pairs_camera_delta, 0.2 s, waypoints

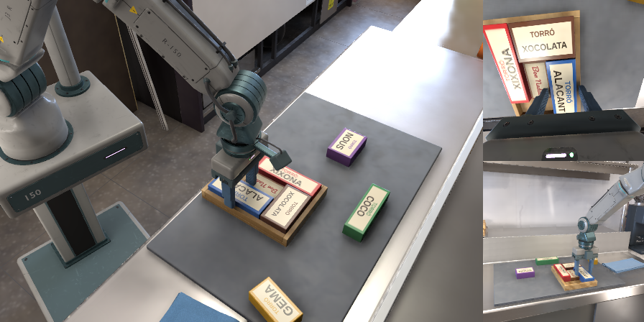R -2 56 818, 0 69 73, -59 59 -55, 60. Camera 680, -1 -69 -72

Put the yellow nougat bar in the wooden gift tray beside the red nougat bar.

position x=+1 y=-9 z=-15
